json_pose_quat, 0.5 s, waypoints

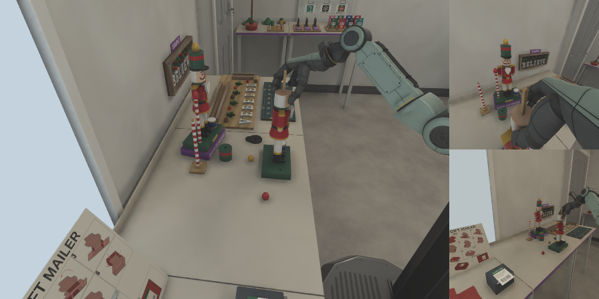R 501 -231 309, 39 32 -87, 66 -75 3, 60, tips 19 16 149, 31 95 150, 8 96 150, -13 50 75. Base. Camera 500 655 739, 19 -77 -61, -98 -21 -3
{"arm": {"position": [0.501, -0.231, 0.309], "rotation": [0.080, -0.902, -0.347, -0.246], "gripper": 0.060, "thumb": [0.019, 0.016, 0.149], "index": [0.031, 0.095, 0.150], "middle": [0.008, 0.096, 0.150], "ring": [-0.013, 0.050, 0.075]}, "base": [0.000, 0.000, 0.000]}

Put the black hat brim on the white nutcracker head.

{"arm": {"position": [0.483, -0.248, 0.316], "index": [0.030, 0.096, 0.150], "ring": [-0.013, 0.048, 0.080]}}
